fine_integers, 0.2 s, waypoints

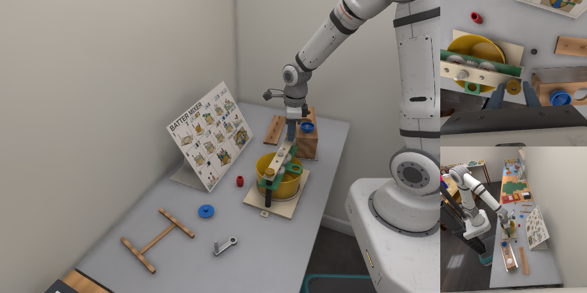R 311 -310 174, 0 0 -100, -11 -99 0, 38. Base. Camera 469 514 741, 9 -80 -60, -100 -7 -7
31103,-30977,17414,31369,-1691,-41,3765,0,0,0

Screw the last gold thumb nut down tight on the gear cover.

31103,-30995,17394,30814,6082,-40,3765,4,-1,0
